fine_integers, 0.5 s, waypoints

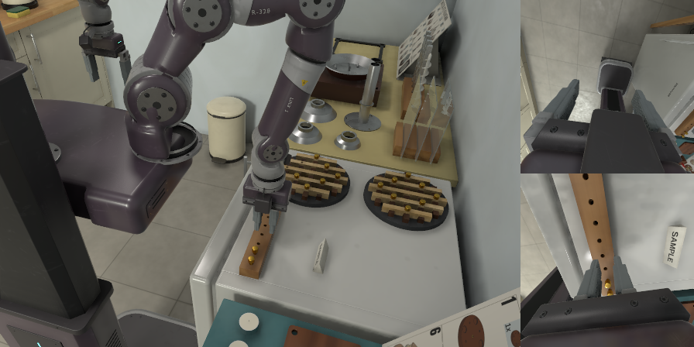R 135 -367 67, 1 0 -100, 1 -100 0, 24. L 387 147 231, 0 0 -100, 0 -100 0, 94. Base. Camera -475 -504 704, 76 19 -62, 27 -96 3
13466,-36717,6651,-31388,-224,-133,2379,38698,14705,23142,31409,-5,-33,9400,0,0,0

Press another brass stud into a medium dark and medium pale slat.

7866,-35996,6451,-31396,-203,-8,2379,38693,14729,23131,31408,-9,-18,9400,-8,-9,3
